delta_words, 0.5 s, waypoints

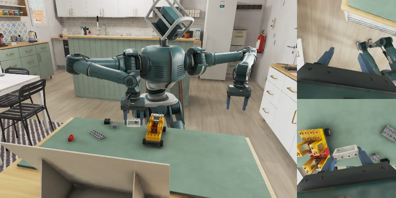R -66 455 854, 1 100 0, -100 1 2, 63. L 486 438 1005, 1 100 1, -99 0 17, 75. Base. Camera 546, 0 36 93, 100 -1 0

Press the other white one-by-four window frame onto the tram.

R right 66 up 69 near 53 cw 5 close 11 L right 0 B500500500
